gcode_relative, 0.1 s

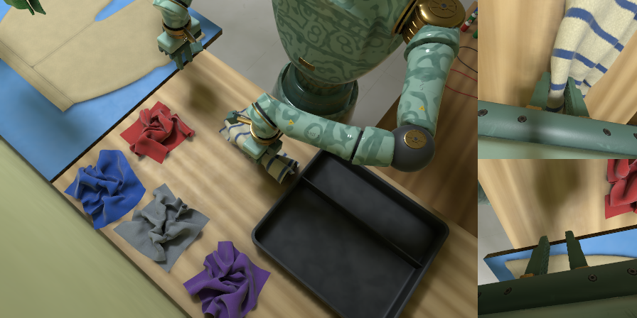R 435 -237 101, 0 0 -100, 100 0 0, 25. L 496 93 40, 0 1 -100, -100 1 0, 23. Base. Camera 856 304 933, -32 -26 -91, -65 76 1

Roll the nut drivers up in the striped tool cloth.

T2 G91 G1 X0.0 Y0.0 Z0.0 A0.0 B0.0 C0.0 S18.4
